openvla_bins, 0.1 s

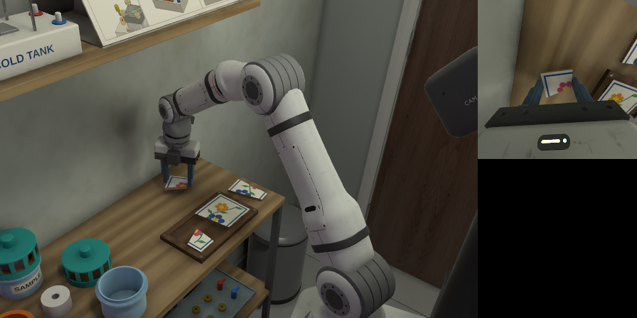R -166 56 1309, -5 82 56, 98 15 -13, 58. Camera 1643, 5 -83 -56

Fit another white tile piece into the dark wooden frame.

132 136 112 129 107 114 108
